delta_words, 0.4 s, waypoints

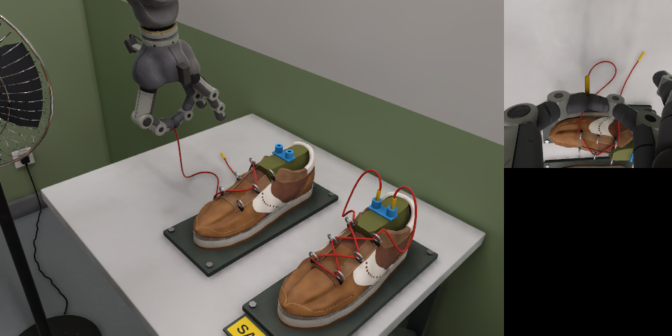R -141 392 760, 2 99 17, 71 -14 70, 0, tips 0 -11 158, 30 95 176, 0 7 161, -30 95 176. Camera 551, 1 54 84, 100 -3 0

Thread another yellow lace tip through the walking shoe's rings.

R right 20 down 15 near 23 tipaway 2 cw 29 tipright 3t500511493i500500500m500481487r500501500
